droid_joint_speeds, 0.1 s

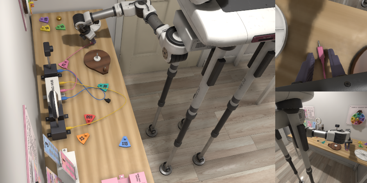R joints 87 89 -105 84 -101 96 -32, 559 -454 28, -36 -19 -91, -49 87 1, 30. Torso joints 655. Camera 837 941 1408, -26 -55 -79, -95 28 11

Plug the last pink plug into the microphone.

[0.03, -0.04, -0.06, -0.02, -0.05, -0.07, -0.02, 0.73, 0.000]
